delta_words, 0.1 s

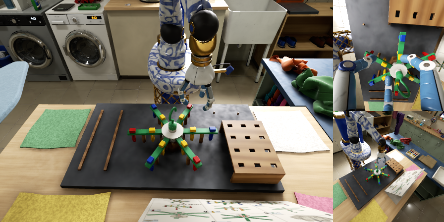R 104 430 505, 4 100 -1, -47 1 -88, 63, tips 0 -39 147, 34 19 147, -35 20 147. Base. Camera 614, -1 69 73, 100 1 0

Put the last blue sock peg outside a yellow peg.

R left 29 up 41 away 27 tipaway 1 tipleft 1 open 1t500500500i500500500m499500500
